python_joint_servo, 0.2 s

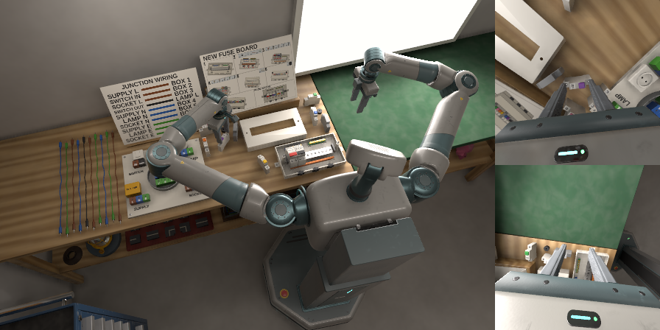R joints 100 44 -80 115 -76 103 -21, 523 -212 212, 0 -1 -100, -100 -7 0, 56. L joints 107 60 -110 108 -84 82 -82, 564 375 87, 0 0 -100, -79 61 0, 56. Torso joints 616. Base. Camera -301 381 1408, 46 -6 -88, -18 -98 -3
right.servo_j([1.741, 0.772, -1.389, 2.013, -1.333, 1.791, -0.361])
right.gripper.move(0.056)
left.servo_j([1.864, 1.042, -1.925, 1.882, -1.461, 1.430, -1.423])
left.gripper.move(0.056)
torso.move(0.616)
base.move(0.000, 0.000, 0.000)

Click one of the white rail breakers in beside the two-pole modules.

left.servo_j([1.823, 1.038, -1.934, 1.886, -1.494, 1.392, -1.412])
